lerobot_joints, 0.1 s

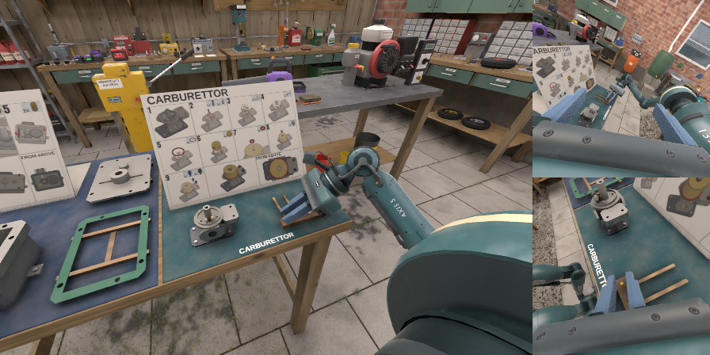R joints 2 40 14 118 -95 92 -46, 398 -265 37, 28 68 -68, 92 -39 0, 17. L joints 53 32 -2 106 -64 87 -11, 414 144 354, 2 -99 -16, -97 -5 22, 110. Torso joints 351. Base. Camera 105 -42 430, 69 -39 -61, -49 -87 0
{"right_j1.pos": 2.3, "right_j2.pos": 40.3, "right_j3.pos": 14.1, "right_j4.pos": 117.9, "right_j5.pos": -94.9, "right_j6.pos": 91.8, "right_j7.pos": -45.9, "right_grip.pos": 15, "left_j1.pos": 53.3, "left_j2.pos": 32.2, "left_j3.pos": -2.3, "left_j4.pos": 106.1, "left_j5.pos": -63.9, "left_j6.pos": 87.4, "left_j7.pos": -10.9, "left_grip.pos": 100, "t1.pos": 351.3, "forward.pos": 0.0, "left.pos": 0.0, "turn_left.pos": 0.0}

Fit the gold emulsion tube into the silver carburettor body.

{"right_j1.pos": 2.4, "right_j2.pos": 40.6, "right_j3.pos": 13.9, "right_j4.pos": 118.2, "right_j5.pos": -95.4, "right_j6.pos": 91.8, "right_j7.pos": -45.7, "right_grip.pos": 0, "left_j1.pos": 53.3, "left_j2.pos": 32.2, "left_j3.pos": -2.3, "left_j4.pos": 106.1, "left_j5.pos": -63.9, "left_j6.pos": 87.4, "left_j7.pos": -10.9, "left_grip.pos": 100, "t1.pos": 351.3, "forward.pos": 0.0, "left.pos": 0.0, "turn_left.pos": 0.0}
